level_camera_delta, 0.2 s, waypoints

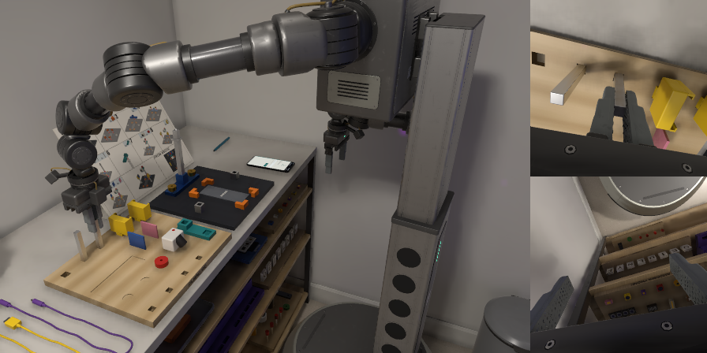R 234 677 1334, 0 100 0, -51 0 -86, 110. L -442 617 889, -1 100 0, 41 1 91, 11. Base. Camera 703, -1 48 88, 100 2 0

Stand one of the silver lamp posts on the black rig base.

R500500500 L500480500500500500489 B500500500
